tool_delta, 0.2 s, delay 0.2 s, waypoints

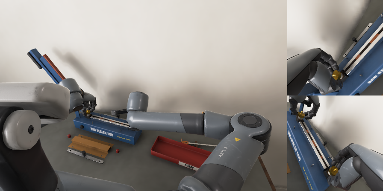R -64 564 632, -2 100 2, -14 -3 99, 28, tips 17 24 123, 25 69 125, 6 69 125, -13 40 66. L -299 565 725, -25 97 7, -43 -5 -90, 27, tips 17 -25 123, 26 -69 124, 6 -68 124, -13 -40 65. Camera 673, -1 55 84, 100 2 0

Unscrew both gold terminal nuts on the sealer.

R497508498503499539499t499500500i500500500m500499500r500500501 L500506498500495547499t499499499i500500500m500499500r500500501
